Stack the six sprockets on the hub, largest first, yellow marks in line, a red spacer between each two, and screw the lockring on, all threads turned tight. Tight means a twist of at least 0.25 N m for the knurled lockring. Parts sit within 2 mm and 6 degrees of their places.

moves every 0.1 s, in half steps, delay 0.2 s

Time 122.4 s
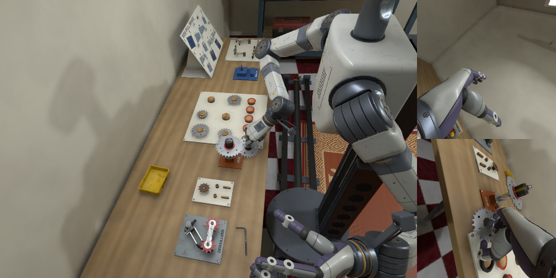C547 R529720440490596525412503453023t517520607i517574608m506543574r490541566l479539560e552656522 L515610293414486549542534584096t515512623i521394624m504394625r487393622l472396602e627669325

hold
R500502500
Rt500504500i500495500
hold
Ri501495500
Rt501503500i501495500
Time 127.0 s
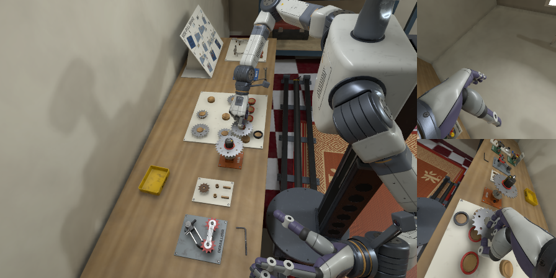C547 R519710467513599506463510408016t517525607i518567609m506545564r490543556l478541551e559617544 L515610293414486549542534584096t515512623i521394624m504394625r487393622l472396602e627669325

R472498533501458498500t501508497i502489495m500501499l500501500
R473498532503460499500
R473500532504460502500
R474500528504460502500
R476498524505460502500
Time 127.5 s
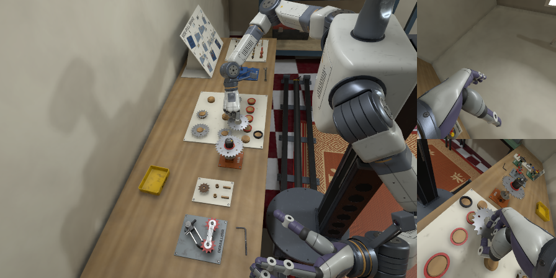C547 R512710476511599512498512401016t517525607i518567609m506546563r490543556l478542551e556619542 L515610293414486549542534584096t515512623i521394624m504394625r487393622l472396602e627669325

R476500520507460503500
R476500520507460503500e470492480
R477500518507460503500
R477498518507462503500
R477500518509462504500
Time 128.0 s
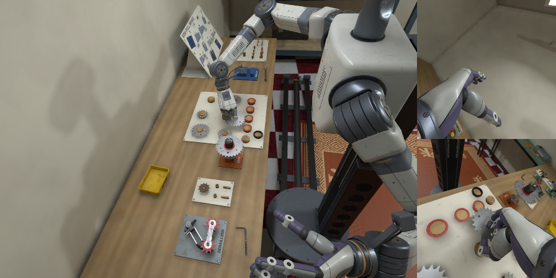C547 R506710482504598518528517405016t517525607i518567609m506546563r490543556l478542551e551620538 L515610293414486549542534584096t515512623i521394624m504394625r487393622l472396602e627669325

R476500520509460504500
R475500517507460503500
R475500517507462503500
R477500518506462505500e475494478
R478498519506464505500e480490482
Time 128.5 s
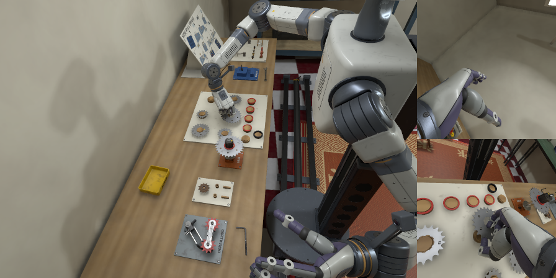C547 R499710487492597525560524424016t517525607i518567609m506546563r490543556l478542551e543619532 L515610293414486549542534584096t515512623i521394624m504394625r487393622l472396602e628668325

R482498516505470502500e483490484
R490500508504482502500e491498491
hold
hold
hold
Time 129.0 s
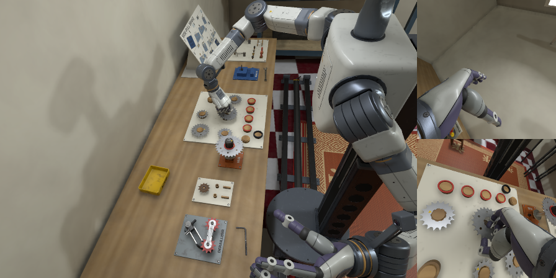C547 R494710491483595526576529442016t517525607i518567609m506546563r490543556l478542551e540618529 L515610293414486549542534584096t515512623i521394624m504394625r487393622l472396602e627669325

hold
hold
R500500500
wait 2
R500510500
R501522498
R501528498
